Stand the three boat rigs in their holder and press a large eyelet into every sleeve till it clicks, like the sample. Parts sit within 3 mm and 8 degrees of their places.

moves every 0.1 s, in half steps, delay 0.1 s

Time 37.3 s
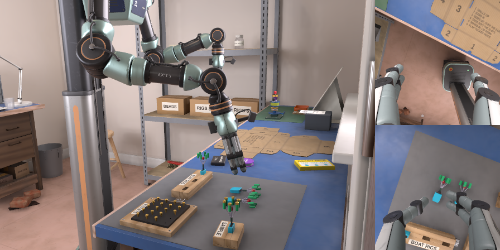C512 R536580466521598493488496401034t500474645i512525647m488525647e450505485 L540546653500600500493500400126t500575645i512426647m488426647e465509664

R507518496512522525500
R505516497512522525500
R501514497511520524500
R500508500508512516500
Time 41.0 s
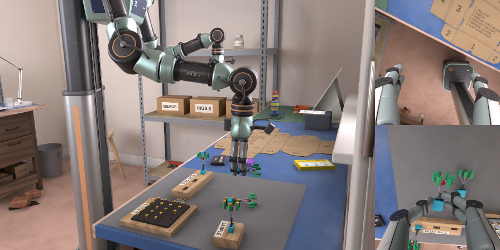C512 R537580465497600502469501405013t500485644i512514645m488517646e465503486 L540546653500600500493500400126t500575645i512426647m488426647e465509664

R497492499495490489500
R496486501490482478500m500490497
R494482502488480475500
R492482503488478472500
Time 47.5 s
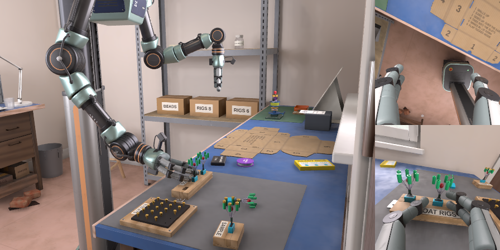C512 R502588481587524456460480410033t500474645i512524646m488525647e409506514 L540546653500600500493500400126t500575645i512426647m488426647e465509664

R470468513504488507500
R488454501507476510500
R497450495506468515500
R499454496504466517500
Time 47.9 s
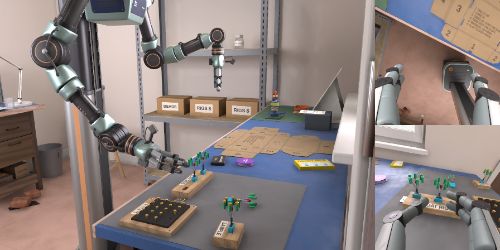C512 R497581483590530467472481406033t500474645i512525646m488525647e397498507 L540546653500600500493500400126t500575645i512426647m488426647e465509664

R501460497500468517500
R502464496496468515500
R507468493494466516500
R509476489492468517500
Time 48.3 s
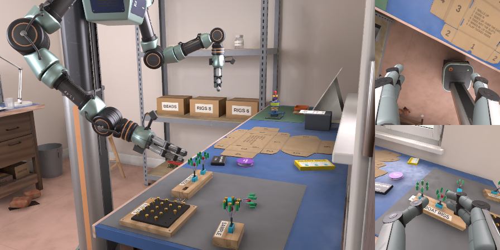C512 R497574483590541487495479402033t500474645i512525646m488525647e392490496 L540546653500600500493500400126t500575645i512426647m488426647e465509664

R514480485490470517500
R518486480488472518500
R523490477486474522500
R528494474485476524500
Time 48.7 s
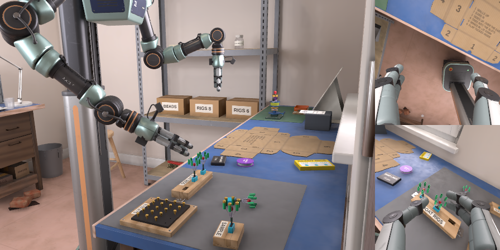C512 R501570480584554505523472407033t500474645i512525646m488525647e397480475 L540546653500600500493500400126t500575645i512426647m488426647e465509664

R533496470485480524500
R539496464484484526500
R542498459483494528500
R548496453482502531500
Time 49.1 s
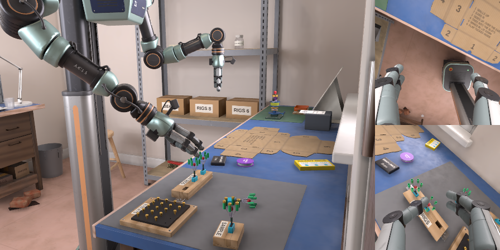C512 R507569474573568509540469414033t500474645i512525646m488525647e405477466 L540546653500600500493500400126t500575645i512426647m488426647e465509664

R553496450484512530500
R551496451489520529500
R546502457495526525500
R537506463500528522500
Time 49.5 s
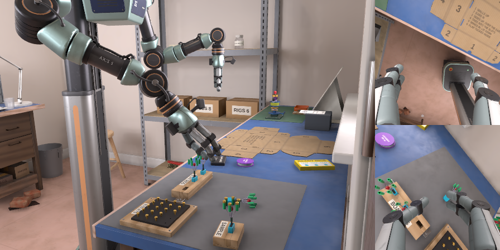C512 R518570463557582497541469414033t500474645i512525646m488525647e416481463 L540546653500600500493500400126t500575645i512426647m488426647e465510664

R534512468502530521500
R530516473505530521500
R526520478507530522500
R522522483509530520500
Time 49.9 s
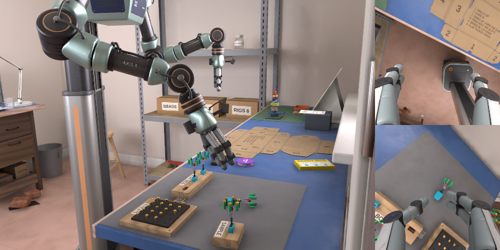C512 R525572456541590488526476407033t500474645i512525646m488525647e427492468 L540546653500600500493500400126t500575645i512426647m488426647e465510664

R520522484511528519500
R518520483511528519500
R514520485512528521500
R512520489513526523500
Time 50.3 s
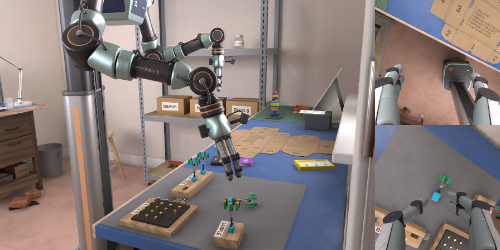C512 R530578451523597489506487401033t500474645i512525646m488525647e444499475 L540546653500600500493500400126t500575645i512426647m488426647e465509664

R509520492513526523500
R507518493513526523500
R504516495515524522500
R502514499513522520500
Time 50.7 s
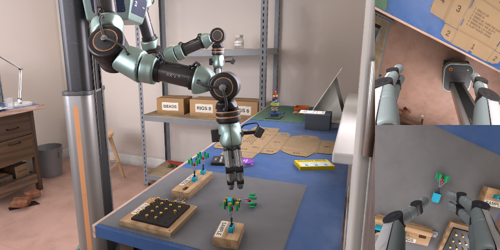C512 R532583450505600496489497401033t500474645i512525646m488525647e459500478 L540546653500600500493500400126t500575645i512426647m488426647e465509664

R500508500509514513500
R498500501
hold
hold
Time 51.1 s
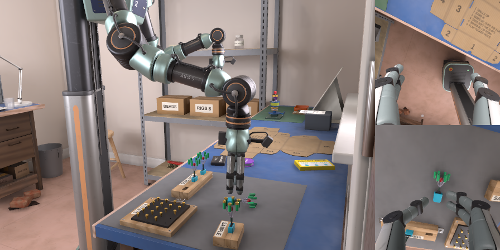C512 R532585450497600502481501402033t500474645i512525646m488525647e465499479 L540546653500600500493500400126t500575645i512426647m488426647e465509664

hold
hold
hold
R498526501
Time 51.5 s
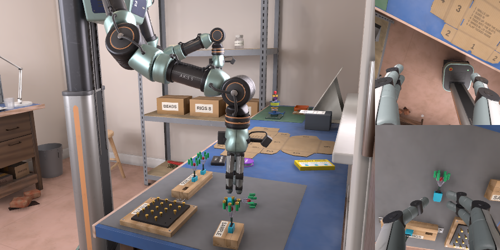C512 R531585450497600502481501402033t500474645i512525646m488525647e465499479 L540546653500600500493500400126t500575645i512426647m488426647e465509664

R497552499
R496548501
R498524501
R498510501
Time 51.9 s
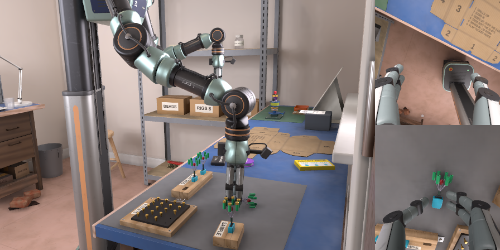C512 R531592450497600502481501402033t500474645i512525646m488525647e470498482 L540546653500600500493500400126t500575645i512426647m488426647e465509664

hold
hold
Rt500503500i500497500m500496500
Rt500507500i500493500m500493500
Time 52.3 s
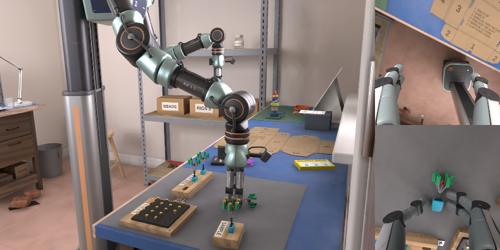C512 R531594450497600502481501402033t500474645i512525646m488525647e471498482 L540546653500600500493500400126t500575645i512426647m488426647e465509664

Rt500505499i500496499m500496499
Rt500501500i500498500m500498500
Rt500503500i500496500m500495500
Rt500503501i500497501m500496501
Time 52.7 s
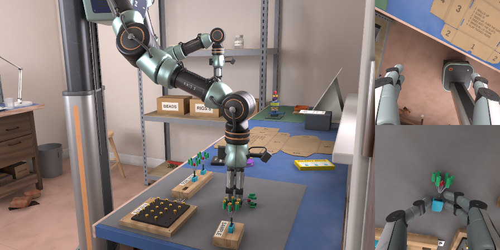C512 R531594450497600502481501402023t500479644i512520646m488520646e471498482 L540546653500600500493500400126t500575645i512426647m488426647e465509664

Ri500496501m500496501
Rt500501500i500499500m500499500
Rt500508497i500494498m500493497
Rt500515493i500489495m500487494
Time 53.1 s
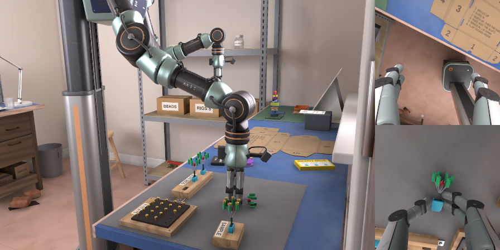C512 R531594450497600502481501402018t500481645i512517647m488517647e471498482 L540546653500600500493500400126t500575645i512426647m488426647e465509664

hold
R498488501t500514495i500491497m500487495
R498478501m500486495
R497464499t500514495
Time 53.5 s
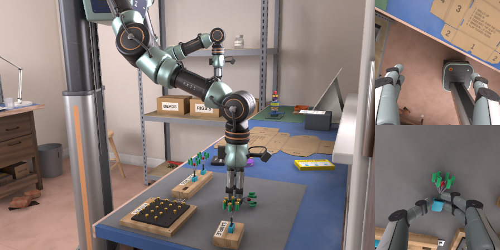C512 R531593450497600502481501402013t500484644i512513645m488516646e469499482 L540546653500600500493500400126t500575645i512426647m488426647e465509664

R497454502
R498446501t500512495i500493498m500487496
R498446501t500511496i500494498
R498466501t500510496i500495498m500488496
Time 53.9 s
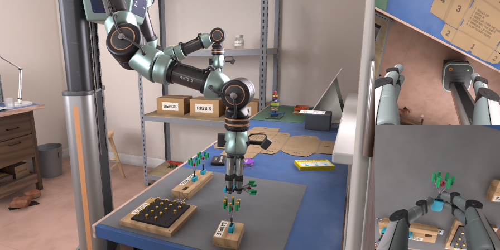C512 R531583450497600501481501402013t500484645i512513646m488516647e463499478 L540546653500600500493500400126t500575645i512426647m488426647e465509664

R497486499t500509496
Ri500496498m500489496
Rt500508497i500496499m500490497
R498496501499498498500i500497499
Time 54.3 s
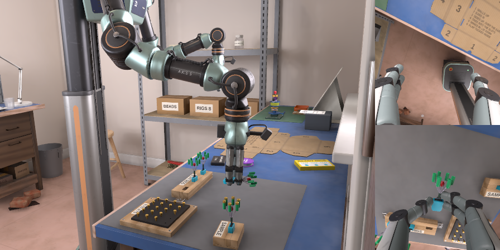C512 R531580449497600502481501402014t500484645i512513645m488516647e462498478 L540546653500600500493500400126t500575645i512426647m488426647e465509664

R498492501494490492500t500509497i500496499m500490496
R497488502489482483500
R493484504485478478500
R492480503486476476500
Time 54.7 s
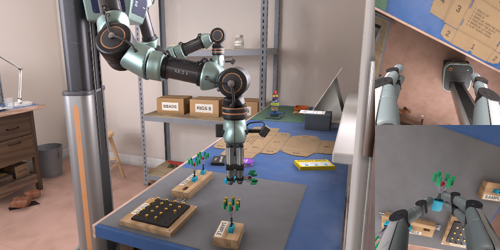C512 R531579450503600497488498401014t500484645i512514646m488516647e457499477 L540546653500600500493500400126t500575645i512426647m488426647e465509664

R491480504486476476500
R489480505487476477500
R486482507488474479500t500508497m500491497
R481482508490474478500i500497499
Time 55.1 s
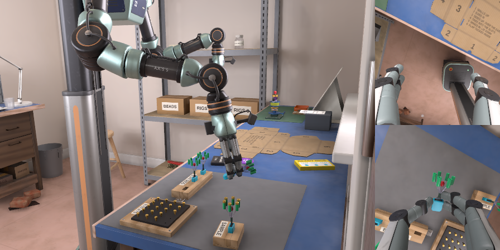C512 R530575450523597489506487401014t500484645i512513646m488516646e440497472 L540546653500600500493500400126t500575645i512426647m488426647e465509664

R473486511490474478500
R468490514492472477500
R465496516494472477500
R461498517496474476500
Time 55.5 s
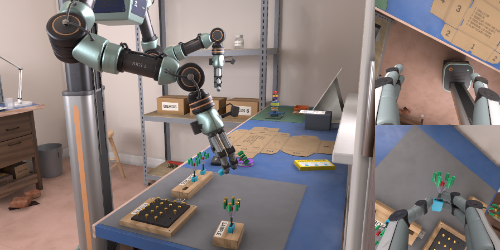C512 R526573452538592488521479404014t500484645i512514646m488516647e429491467 L540546653500600500493500400126t500575645i512426647m488426647e465509664

R457500519498476475500
R454500521500478471500
R452500522503482469500
R450500522505488468500
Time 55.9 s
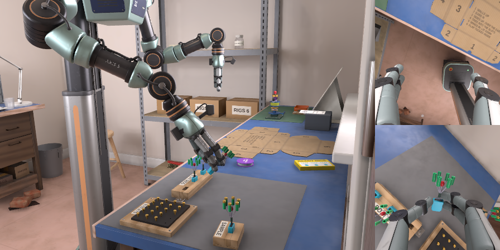C512 R516573457558581496534471410014t500484645i512514646m488516647e415480463 L540546653500600500493500400126t500575645i512426647m488426647e465509664

R453500520506496467500
R457500522508504466500
R463498520509512467500
R465500516510516469500
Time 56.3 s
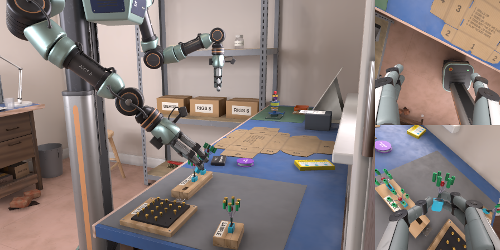C512 R508573461574567500529468410014t500484645i512514646m488516647e408479465 L540546653500600500493500400126t500575645i512426647m488426647e465509664

R471500515510522472500
R472504516508524473500
R477508513508524476500
R481512511506526477500
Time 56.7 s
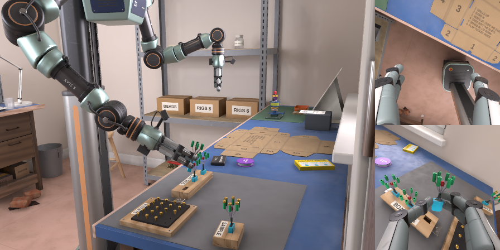C512 R502573464586551493509471405014t500484645i512514646m488516647e400484475 L540546653500600500493500400126t500575645i512426647m488426647e465509664

R485514510504528478500
R488516511504530478500
R491518508503530479500
R494522506501530480500
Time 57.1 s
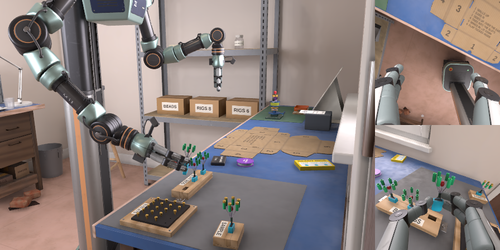C512 R499576465590535474482476405014t500484645i512514646m488516647e399494493 L540546653500600500493500400126t500575645i512426647m488426647e465509664

R496526505499530481500
R498526504496528483500
R499526503498518489500
R499524503
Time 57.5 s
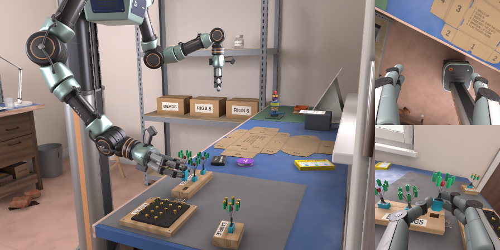C512 R498581466587524457462478410014t500484645i512514646m488516647e404501502 L540546653500600500493500400126t500575645i512426647m488426647e465510664

R498514501
R497504499
hold
hold
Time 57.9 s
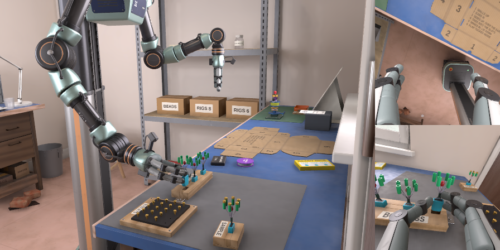C512 R498584466586522455459479411014t500484645i512514646m488516647e408504504 L540546653500600500493500400126t500575645i512426647m488426647e465509664

hold
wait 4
R499504498
R499508498497498499500
R500508500
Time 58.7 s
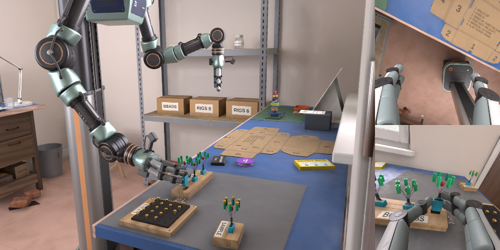C512 R498585466586522455459478411014t500484645i512514646m488516647e409504504 L540546653500600500493500400126t500575645i512426647m488426647e465509664

R498506501
R498506501
R497506499
hold
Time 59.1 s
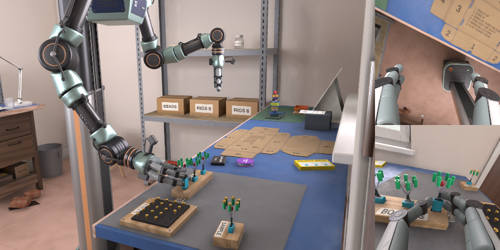C512 R498587466587521455460478411014t500484645i512514646m488516647e410505505 L540546653500600500493500400126t500575645i512426647m488426647e465509664

hold
hold
R500506500
R498512501t500506498i500498499m500493498
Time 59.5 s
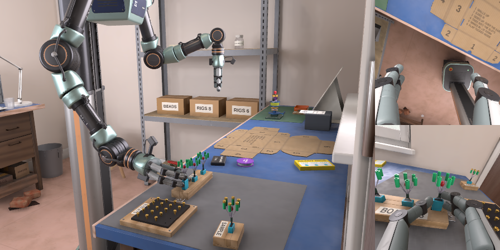C512 R498587466587521455460478411014t500484645i512514646m488516647e411505505 L540546653500600500493500400126t500575645i512426647m488426647e465509664

R498510501t500502499i500499499m500498499
Rt500499500i500501500m500501500
R500500500t500498500i500502500m500502500
Rt500497500i500504500m500503500
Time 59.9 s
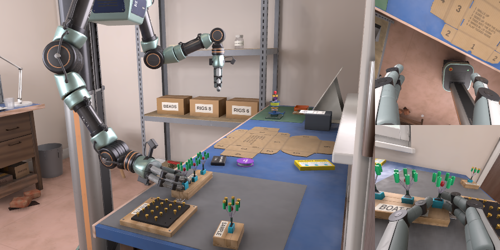C512 R498589466587521455460478411016t500483645i512514646m488517647e412506505 L540546653500600500493500400126t500575645i512426647m488426647e465509664

Rt500496500i500505500m500504500
Rt500493500i500508501m500507500
Ri500507501
Ri500506501
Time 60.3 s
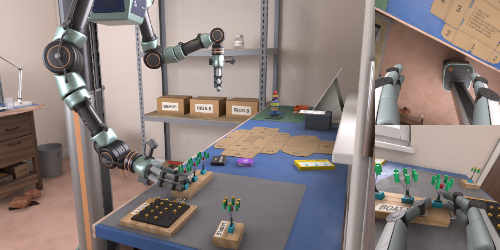C512 R498589466587521455460478411028t500477645i512520646m488523647e413506505 L540546653500600500493500400126t500575645i512426647m488426647e465509664

hold
R497498502
R487496506
R476492511
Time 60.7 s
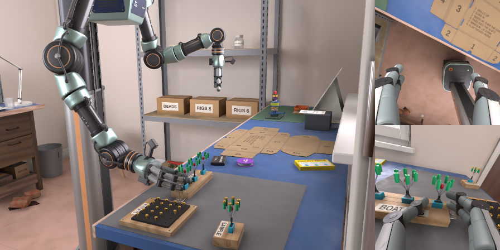C512 R498589466587521455460477411034t500474645i512525647m488525647e412506506 L540546653500600500493500400126t500575645i512426647m488426647e465509664

R462488519
R456486520501498502500t500503501i500496500m500495500
R465486505498490511500t500511501i500488500m500487500
R481484486496482519500t500511500i500488500
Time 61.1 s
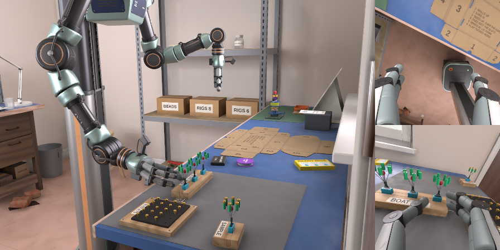C512 R491587469587522456460478411033t500475645i512524647m488525647e406503507 L540546653500600500493500400126t500575645i512426647m488426647e465509664

R490484478495478525500t500503499i500497499m500497499
R491486480494476526500t500510496i500491497m500491497
R490488482492476524500t500503499i500497499m500497499
R490486482492474524500t500511497i500492498m500491498
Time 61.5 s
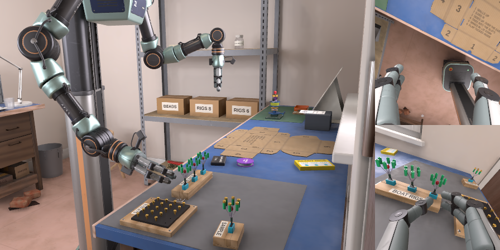C512 R488584466588537469481468407010t500486644i512513645m488513646e397493494 L540546653500600500493500400126t500575645i512426647m488426647e465509664

R493486486491474523500t500514494i500489496m500488496
R493488486491476523500t500498502i500501501m500501501
R494490487491476523500t500498502i500500501m500500501
R495490486491474523500t500492504i500506503m500507503
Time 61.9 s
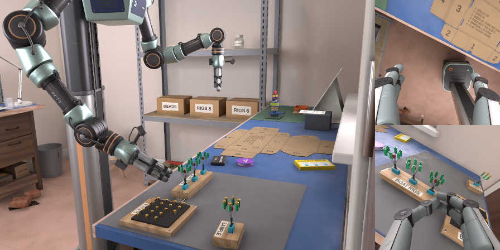C512 R487582463584551482504461408000t500493642i512507644m488507645e395485483 L540546653500600500493500400126t500575645i512426647m488426647e465509664

R497490485491474523500
R497490488491474523500
R499490488488474522500t500498501
R500490486487476521500
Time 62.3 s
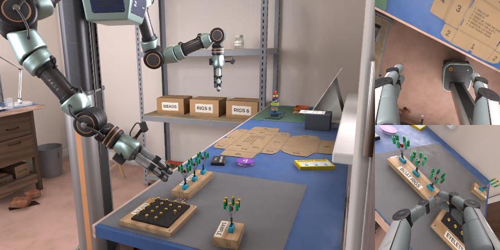C512 R486581460578562493526458413006t500488645i512511646m488511647e397478474 L540546653500600500493500400126t500575645i512426647m488426647e465509664

R502490484487476523500
R504490485487476523500
R508492483486478522500
R509494482487478523500
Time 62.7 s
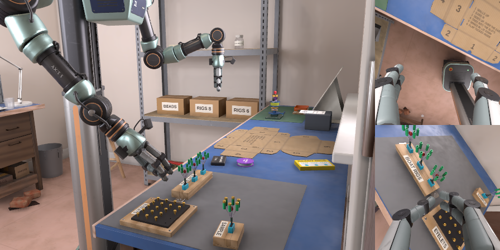C512 R486579457567574500548457424008t500487646i512511646m488512647e402471463 L540546653500600500493500400126t500575645i512426647m488426647e465509664

R512494482485480524500
R518494480484482526500
R522496475483486528500
R527496472483490528500
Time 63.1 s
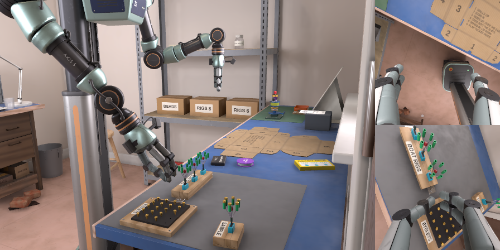C512 R489579453553585500566459437008t500487646i512512646m488512647e409466457 L540546653500600500493500400126t500575645i512426647m488426647e465509664

R532496469485496532500
R533496466488500532500
R531500467492506532500
R530504470500514532500
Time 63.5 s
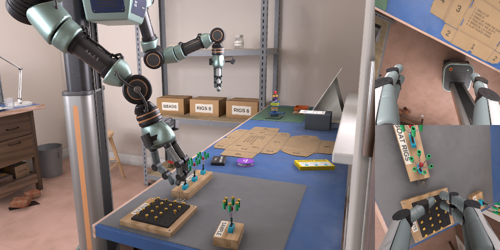C512 R495579446532594493577469444008t500487646i512512646m488512647e417471456 L540546653500600500493500400126t500575645i512426647m488426647e465510664

R521512478507520529500
R514520485511520527500
R506524494512520525500
R503520501515520522500
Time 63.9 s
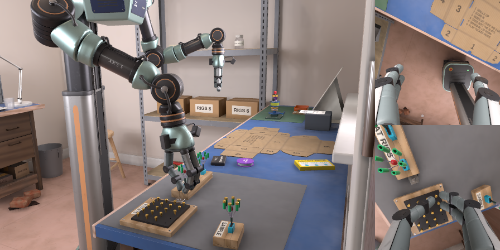C512 R500582441508600495573491433008t500487646i512512646m488512647e429487463 L540546653500600500493500400126t500575645i512426647m488426647e465510664

R501512502509512513500
hold
hold
hold
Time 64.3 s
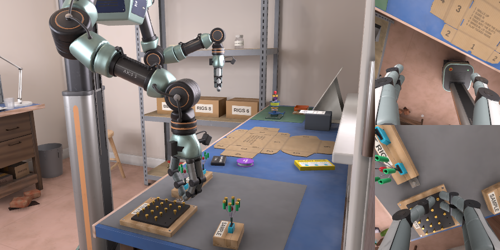C512 R500585441499600500569501427008t500487646i512512646m488512647e434490465 L540546653500600500493500400126t500575645i512426647m488426647e465509664

hold
R498498501
hold
hold
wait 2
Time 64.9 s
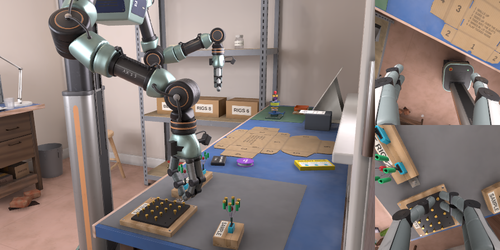C512 R500585441500600500569500427008t500487646i512512646m488512647e434490465 L540546653500600500493500400126t500575645i512426647m488426647e465509664

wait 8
R498512501
R498526501
R497526502
R497514499
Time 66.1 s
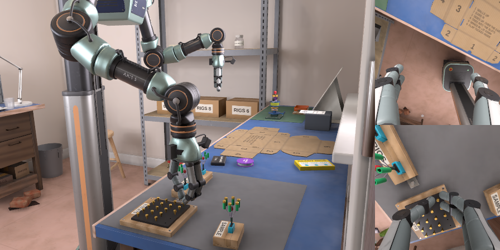C512 R500589441500600500569500427008t500487646i512512646m488512647e435493468 L540546653500600500493500400126t500575645i512426647m488426647e465510664

R498504501
R498500501
hold
hold
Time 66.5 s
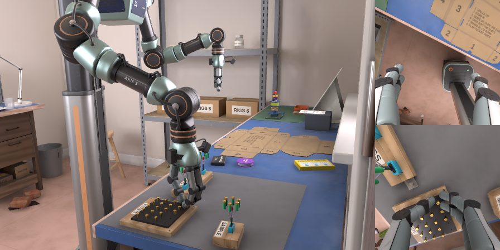C512 R500590441500600500569500427008t500487646i512512646m488512647e436493468 L540546653500600500493500400126t500575645i512426647m488426647e465509664

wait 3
Rt500505500i500495500m500495500
hold
Rt500505500m500495500
Rt500503500
Rt500502499m500498499
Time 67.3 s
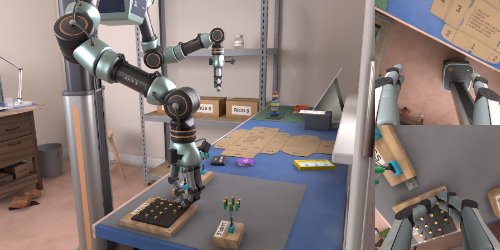C512 R500590441500600500569500427000t500491646i512507646m488509647e436493468 L540546653500600500493500400126t500575645i512426647m488426647e465509664

hold
Rt500503499i500498500m500496499
R498498501
R498494501
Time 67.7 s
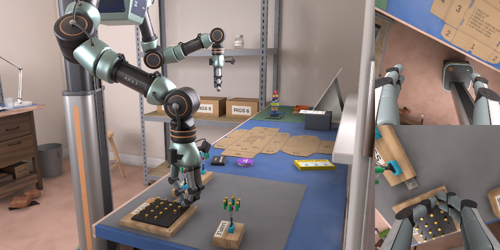C512 R500590441500600500569500427000t500491646i512506646m488509647e436493468 L540546653500600500493500400126t500575645i512426647m488426647e465510664

R498490501
R498482501
R498474501
R498474501
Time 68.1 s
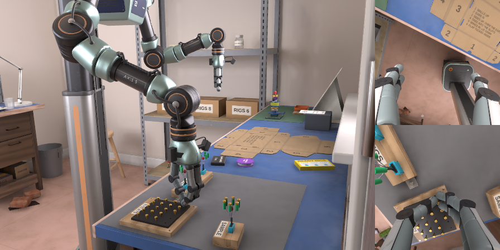C512 R500588441500600500569500427000t500492646i512505646m488508647e435492467 L540546653500600500493500400126t500575645i512426647m488426647e465510664

hold
R498494501
hold
hold
R498456518500502500500
